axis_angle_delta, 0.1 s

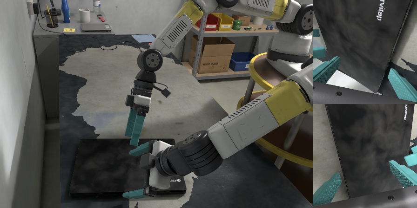R 818 55 756, 30 40 -87, 6 90 44, 110. L 853 212 758, 42 -55 -72, 33 84 -44, 110. Camera 989 710 1323, -30 -79 -54, -95 30 9

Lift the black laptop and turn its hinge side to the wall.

right position: 0.1 0.4 -1.3; rotation: -0.25 -0.96 -0.09 0.1
left position: 0.0 -0.4 -1.2; rotation: 0.14 -0.62 0.77 0.1
